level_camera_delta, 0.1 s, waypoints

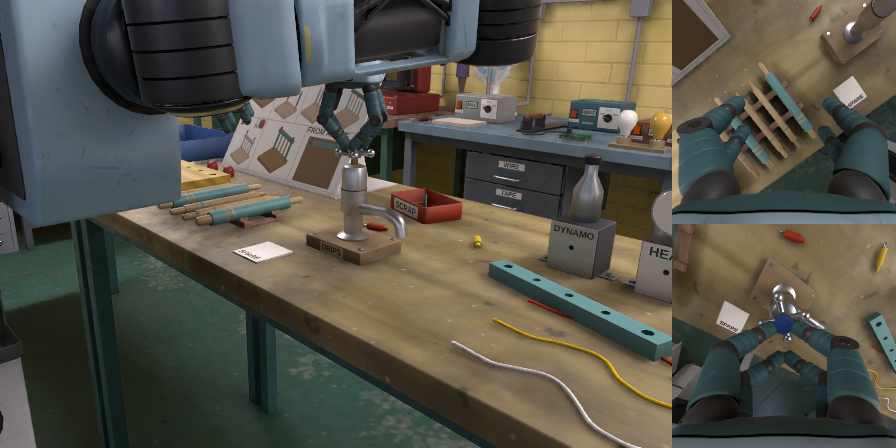R 25 138 847, 0 100 -1, 97 0 -24, 12, tips 18 -14 130, 19 14 131, -19 5 128, -19 -5 127. L -172 125 1019, 41 91 3, 9 0 -100, 81, tips 18 48 131, 19 -48 131, -19 -48 131, -19 48 131. Base. Camera 1174, 0 30 95, 100 -1 0

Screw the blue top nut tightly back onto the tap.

R496499504501538499488t500516493i500476488m500486492r500514492 L501500500500501500501t500500500i500500500m500500500r500500500 B500500500
